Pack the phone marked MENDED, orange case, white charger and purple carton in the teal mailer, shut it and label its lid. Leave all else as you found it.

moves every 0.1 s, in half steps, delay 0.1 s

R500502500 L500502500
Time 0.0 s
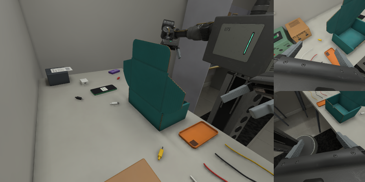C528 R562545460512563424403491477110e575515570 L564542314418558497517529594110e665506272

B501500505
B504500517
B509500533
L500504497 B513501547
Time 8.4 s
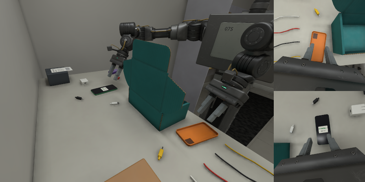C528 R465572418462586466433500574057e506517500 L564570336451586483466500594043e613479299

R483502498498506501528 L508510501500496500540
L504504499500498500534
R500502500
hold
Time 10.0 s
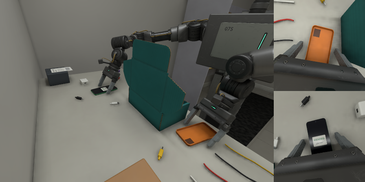C528 R455589414459586468438500579100e505525493 L562589334452586481463500593106e611497298

R500502500500500500460 L500502500500500500460
R500502500500500500460 L500502500500500500460
L500502500500500500460
R500502500501500502460 L500502500500500500460
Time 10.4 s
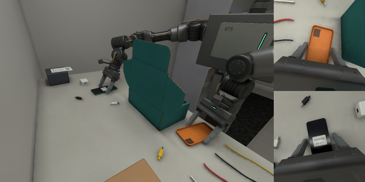C528 R455589414459586468438500579078e505525493 L562589334452586481463500593075e611497297

R499502498501500502460 L500502500500500500490
R499504498500500500490 L500502500500500500490
R500504500500500500490 L500502500500500500490
R501490502500500500490 L500488500500502500500e500478503
R504460502 L500456500
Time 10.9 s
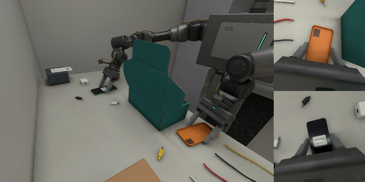C528 R455589413459586468438500579069e505525493 L562589334452586481463500593075e611497297

R513432507500502500500 L500422500500508500500
R536420520500506500500 L503400500500518500500
R564424531500508500500e501442530 L504396502502528499500
R587436541e507426543 L504406505503536500500
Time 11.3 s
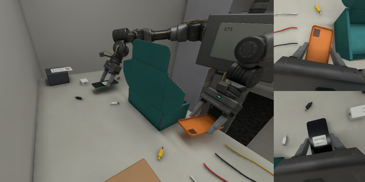C528 R459577415459586469440500580069e504520495 L561574334451586484469500595075e615484296

R601440542502496499500e512420550 L499422506503538500500
R606436530503480497500 L499442506503530500500
R607430514503464497500e517424540 L498462504501520502500e527488489
R605428500503452497500e519422536 Le513488497
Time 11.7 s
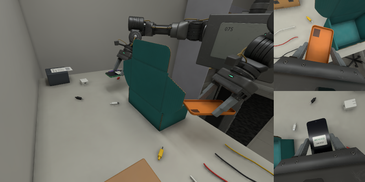C528 R479563423459586468437499577069e507506505 L562557335449586498494498600075e628474289

R604436483502444496500e514446520 L500498500500502500500
R601456460502438496500e501472494
R590480433502434499500e485482466
R575504409500432500500e472498443 L499504498
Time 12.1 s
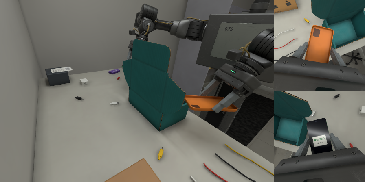C528 R500550419475587457412499548069e509494508 L562554336449586500498499600075e630472289

R565524393499432498500e467506421
R560534387499432498500
R558538387499434498500
R559538385497432497500
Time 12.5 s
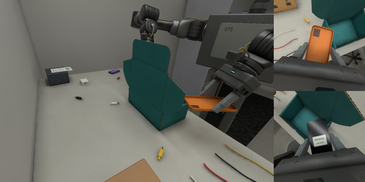C528 R514553399499587450400499501069e502495492 L562555336449586500497499600075e630472289

R554538392496436498500
R546532407497446500500
R538526429497458500500e499506413
R525516454497472500500
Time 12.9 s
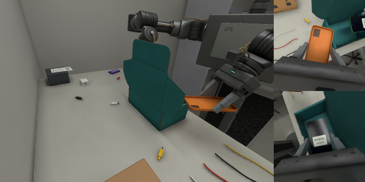C528 R525561377521586454409500458069e498500469 L562555335449586500497499600075e630472289

R512506477497486500500
R504502492500494500500
R502502499
hold
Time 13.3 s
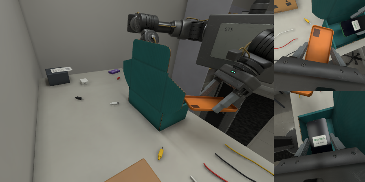C528 R528563370528586457416500446069e498500461 L562555336449586500497499600075e630472289

hold
R501528502
R501558502
R501578502
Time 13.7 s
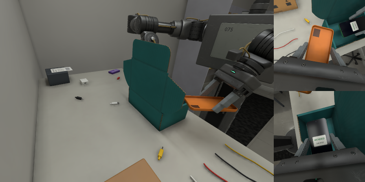C528 R529567371528586457416500445069e498501461 L562555336449586500497499600075e630472289

R501582502
R501576502
R501564502497500500500
R501546502
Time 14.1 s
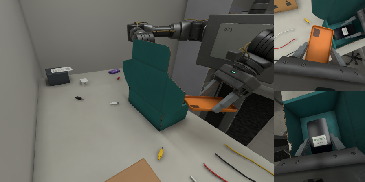C528 R529583370528586457416500445069e499511460 L562555336449586500497498600075e630472289

R500530503500500500500
R498514501
hold
hold
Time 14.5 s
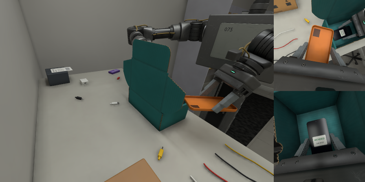C528 R529588371528586457416500445069e499516460 L562555336449586500497499600075e630472289

hold
hold
R501502502500500500521
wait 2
R500502500
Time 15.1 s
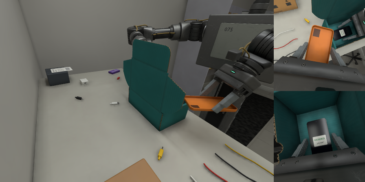C528 R529588371528586457416500445087e499516460 L562555336449586500497499600075e630472289

R500496500 L497502503500504500500
R500466500 L481506521500516500500
R500430500 L461510541500532500500
R500394500 L443514564500546500500
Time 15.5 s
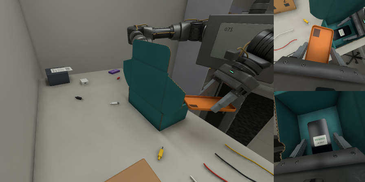C528 R529585371528586457416500445090e499514460 L560555337449586502502498600075e629473289

R495384507500504500500e496420514 L432518575500556500500
R471412541499518498500e498440561 L427518582498562501500
R444452581497534497500 L426516583500562503500
R429488606497544497500 L424516584501562502500
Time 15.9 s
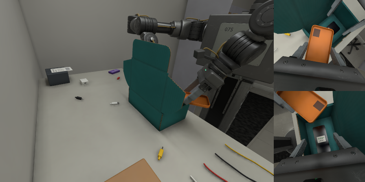C528 R526564374526586455413500450090e498501466 L547558352454586521540499592075e618480294

R421508612496546498500 L427516582501560502500
R420516611496548498500 L438516570500554503500e437508566
R417516608496548498500 L453514553500544503500
R412514602497548500500 L469506535500528503500
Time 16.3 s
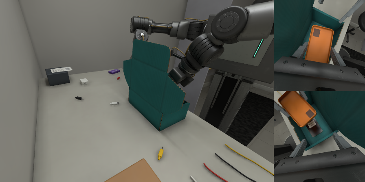C528 R510563397510584446402500482090e503503496 L532562369467586539575499566075e604485307

R402514595497550500500 L484504518500514500500
R390514584496550501500 L492502506500506500500
R381514575497550503500
R372514565498548501500
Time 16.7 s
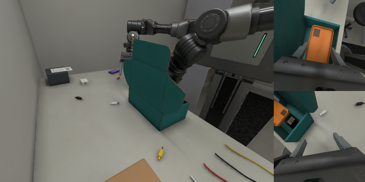C528 R489566417491582443402501518090e512505515 L527562374472586543584500555075e599486313

R368514553498546501500e498498501 L502502499
R363514541498546501500e488498482
R361512532498544504500e479502468
R359512529500544503500
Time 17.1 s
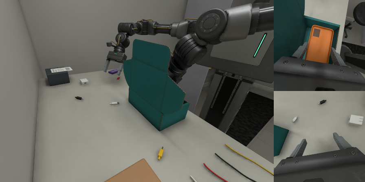C528 R462568429472581449413501550090e513505517 L527562374472586543584500555075e599485313

R363512528500542503500
R378510524500538503500
R395510520500534503500
R426506513500524503500
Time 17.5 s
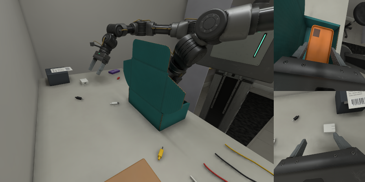C528 R433571436457580459432501573090e508507507 L527562374472586543584500555075e599485313

R460504504501514504500
R482500499
hold
R500500497500500500500
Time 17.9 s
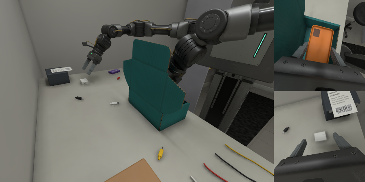C528 R423571438451580464441500581090e505507500 L527562374472586543584500555075e599485313

R502502499
R499506498500500500494 L500506500
R492530493 L500528500
R486554488 L500554500
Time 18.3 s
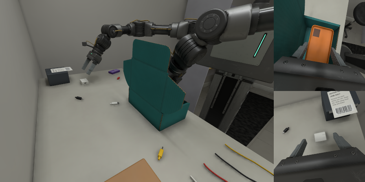C528 R422572438451580465441500581090e505508500 L527563374472586543584500555075e599486313

R482564484 L499574498
R483560485 L499580498
R490546490 L500572500
R493530495500502500500 L503558500
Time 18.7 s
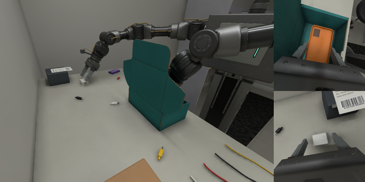C528 R419583435451580464441500581084e503513494 L527576373472586543584500555075e597495313

R497514497 L503542500
L502528499
L500514500
L500504500
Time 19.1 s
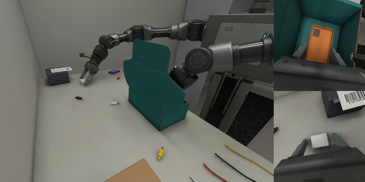C528 R418587435451580465442500581084e502515491 L527586374472586543584500555075e597502314

hold
hold
R500502500500500500460 L502502499500500500515
R500502500500500500460
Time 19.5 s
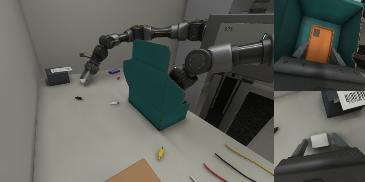C528 R418587435451580465442500581084e503515491 L527586374472586543584500555075e597502314

R500502500500500500460
R500502500500500500460 L500502500
R500502500500500500460
R502502499500500500490
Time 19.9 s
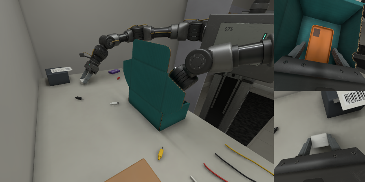C528 R418587435451580465442500582053e502515491 L527586373472586543584500555090e597502314

R502496499500498500490 L500498500
R506470498500498500490 L500472500
R517440496500496500500 L500438500
R551430487500488500500 L502406499
R586436479500478500500 L508394494499500498500
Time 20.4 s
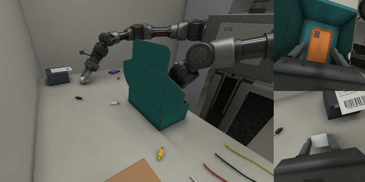C528 R419581434452580464441500581053e503512494 L527580373472586543584500555090e597497313

R612452474500470500500e523468566 L526410469495498497500
R626466468499466498500 L545440435493494495500
R633474465500464497500 L562470411491494492500
R635472463502464499500 L572488398490492490500
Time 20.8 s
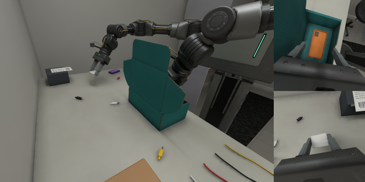C528 R441570429459580456426500568053e508506507 L532561367472588540582500557090e604484308

R632472463500462500500 L575498396488492492500e566466444
R629474460499462498500 L575500399488492492500e567468449
R630478451500460497500 L575498399490492490500e568472453
R630482441500458497500 L575500396488492489500e569474458
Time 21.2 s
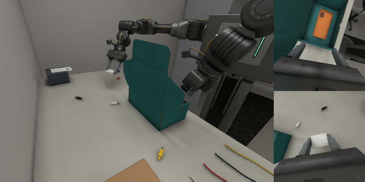C528 R468564421471580447411499546053e512504515 L547559346475592531579501561090e617476296

R624484431500456497500 L574498397488492489500e568476463
R621488423499454498500 L573500400490492490500e567476469
R614492416500452500500 L565498412491494492500e560482475
R606494409500452500500 L552498427491494492500
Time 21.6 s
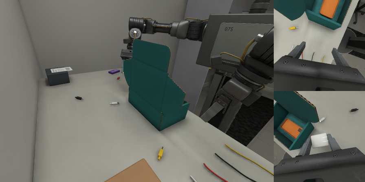C528 R495560407490580441401500517053e509503509 L563558324480595522575500566090e632472288

R600498401499450498500 L534500452
R592504398499450498500 L518502475497498497500
R584506394499450498500 L508502488
R580506395500452500500e480496370
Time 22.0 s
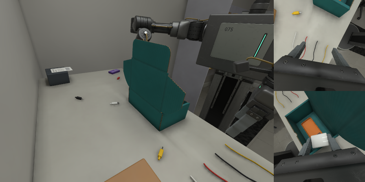C528 R516559387511580441402500481053e501503489 L571557313483597518573500568090e640470285

R571506404500458500500
R562504417500464500500
R542504443499474498500
R522502470499486498500
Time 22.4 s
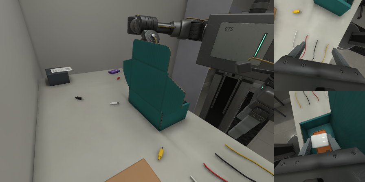C528 R531560366529580448413500451053e498503463 L571558312483597518573500568090e640470285

R510502490500494500500
hold
hold
hold
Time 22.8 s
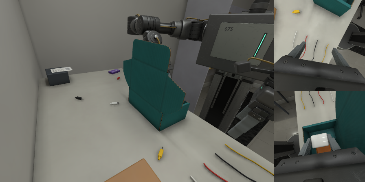C528 R534560362533580450416500445053e499503457 L571557312483597518573500568090e640470285

R500528500
R498554501
R500574503
R500576503497500500500
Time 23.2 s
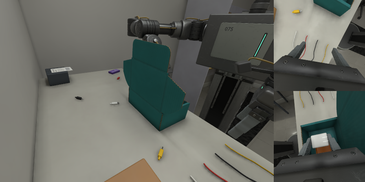C528 R534566362533580450416500445053e499506457 L571557312483597518573500568090e640470285

R500570503
R500554503
R501540502
R500528500
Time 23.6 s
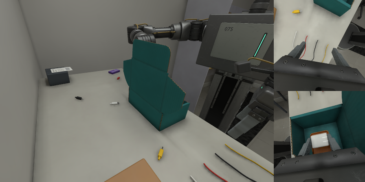C528 R534580363533580449416500445053e499515458 L571557312483597518573500568090e640470285

R500516500
hold
hold
hold
hold
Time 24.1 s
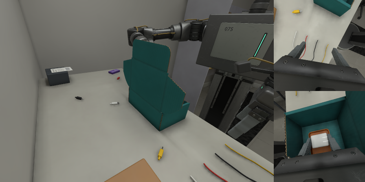C528 R534583363533580449416500445053e500517458 L571557312483597518573500568090e640470285

R500502500500500500527
hold
hold
hold
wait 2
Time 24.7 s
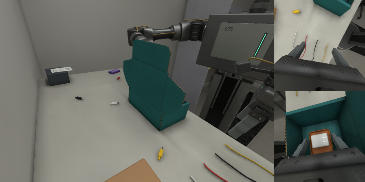C528 R534583363533580449416500445080e500517458 L571557312483597518573500568090e640470285

R500484500
R500452500e494458499
R498418504e493438503
R495396509501502502500e496432514
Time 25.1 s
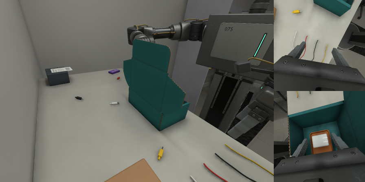C528 R534579363533579449416500445080e499514458 L571558312483597518573500568090e640470285

R480408532503510500500
R454450570506522501500
R434488597507530502500
R427504607508532504500
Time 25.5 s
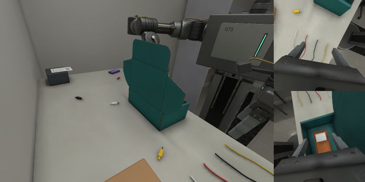C528 R529561370528581448412500452080e498503467 L571558312483597518573500568090e640470285

R429508609508532504500
R430510608508532504500
R430512608508532501500e529492605
R430512611508532501500
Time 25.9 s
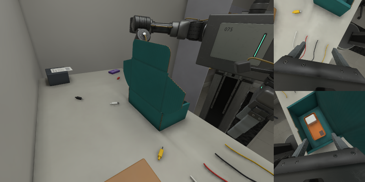C528 R514562393514584448403500474080e502502491 L571557312483597518573500568090e640470285

R431512612508532501500
R433512611508530501500
R435512611510530500500
R438512614510530500500
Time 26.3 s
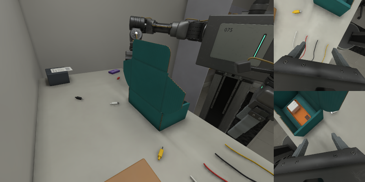C528 R499564416502587450400500497080e510502511 L571557312483597518573500568090e640470285

R440514613508530501500
R439514616507530499500
R440514617509530498500
R444516615509528498500
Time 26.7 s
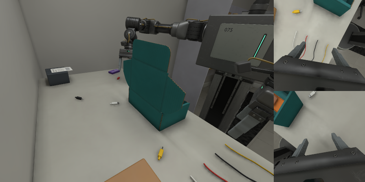C528 R486566441492590457402501519080e519503525 L571557312483597518573500568090e640470285

R445516614509528498500
R445516616509528498500
R445516616509528498500
R445516616506528498500
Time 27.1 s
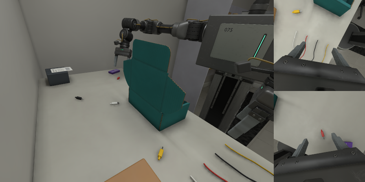C528 R474569466486592464408501539080e527504534 L571557312483597518573500568090e640470285

R450514610506526498500
R456514595506522498500
R467510570506516498500
R478506543504512499500
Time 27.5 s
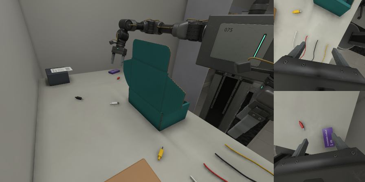C528 R464572489482594471417501555080e530504537 L571557312483597518573500568090e640470285

R489504519
R495504507
hold
hold
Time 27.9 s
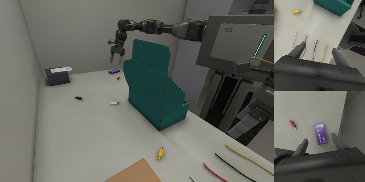C528 R461573495481594473420501560080e530504537 L571557312483597518573500568090e640470285

R494530492500498500495
R487558487501496502500
R483568488501496502500
R484564490500496500500
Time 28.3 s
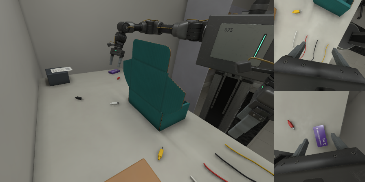C528 R460578494481595473419500559075e528504535 L571557312483597518573500568090e640470285

R491550492
R496532495
R499514498501500502500
hold
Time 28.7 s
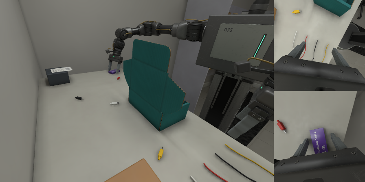C528 R457589492482595473418500557075e525506532 L571557312483597518573500568090e640470285

hold
R500502500
R500502500500500500460
R500502500500500500460
R500502500500500500460
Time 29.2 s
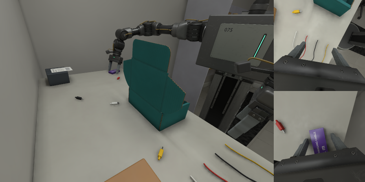C528 R457589492481595474418500557075e525506532 L571557312483597518573500568090e640470285

R500502500500500500460
R500502500500500500460
R500502500500500500460
R502496499500500500490
